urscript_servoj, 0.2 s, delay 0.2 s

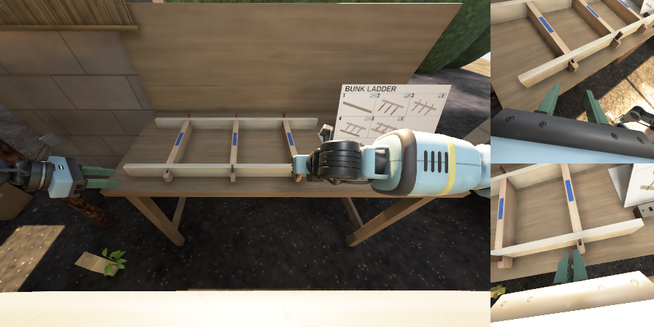R joints 112 47 -99 123 -135 76 84, 530 -184 128, 61 0 -79, 1 -100 0, 6. L joints 139 91 -126 112 -69 40 -37, 476 394 144, 49 -51 -71, -71 -70 1, 46. Torso joints 424. Base. Head 0 48. Camera 184 0 531, 67 0 -74, 0 -100 0
servoj([1.9497, 0.8169, -1.7198, 2.1538, -2.3634, 1.3246, 1.4703]) # right
rq_move(240) # right
servoj([2.4241, 1.5854, -2.1913, 1.9622, -1.1987, 0.7030, -0.6474]) # left
rq_move(149) # left
set_torso([0.424])
set_base([0.000, 0.000, 0.0000])
set_head([-0.0019, 0.8387])

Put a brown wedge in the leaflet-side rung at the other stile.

servoj([1.9399, 0.8165, -1.7006, 2.0092, -2.3308, 1.2438, 1.3665]) # right
rq_move(255) # right
set_head([-0.0031, 0.8390])
